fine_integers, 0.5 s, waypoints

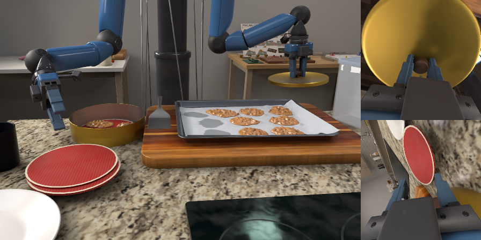R 583 -335 98, 75 41 -52, -45 -26 -85, 55. L 185 489 116, 3 10 -99, 7 -99 -9, 30. Base. Camera 1324 -80 369, -93 8 -36, 8 100 0
58332,-33548,9822,-18870,11068,-6372,5540,18502,48905,11564,-30448,-1044,-560,3044,0,0,0

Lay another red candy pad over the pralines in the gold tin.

59931,-33124,6176,-18397,11340,-6545,4940,18558,48860,11555,-30449,-1044,-553,14,7,-6,0
